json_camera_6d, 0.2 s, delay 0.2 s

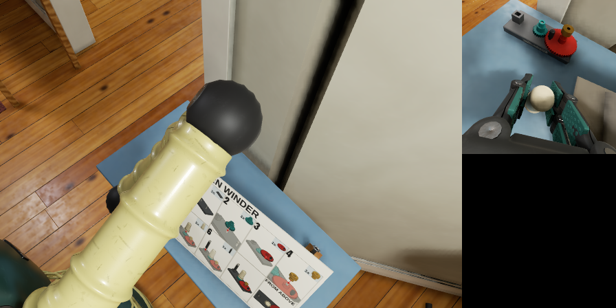R -194 95 1184, 31 -9 95, 84 50 -22, 33. Camera 1167, 4 -45 -89
{"arm": {"position": [-0.194, 0.095, 1.184], "rotation": [0.455, -0.860, -0.231, 0.837, 0.502, -0.221], "gripper": 0.033}}

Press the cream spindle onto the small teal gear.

{"arm": {"position": [-0.166, 0.021, 1.178], "rotation": [0.423, -0.878, -0.223, 0.860, 0.466, -0.207], "gripper": 0.018}}
